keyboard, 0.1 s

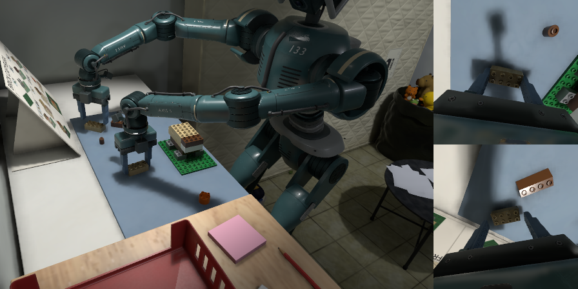R -365 605 1013, 1 100 1, 97 0 -24, 75. L -176 632 799, 0 100 0, 79 0 61, 62. Base. Camera 659, 6 55 83, 99 -11 0

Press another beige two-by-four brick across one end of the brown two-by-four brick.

L> d1 r7 q2 x9
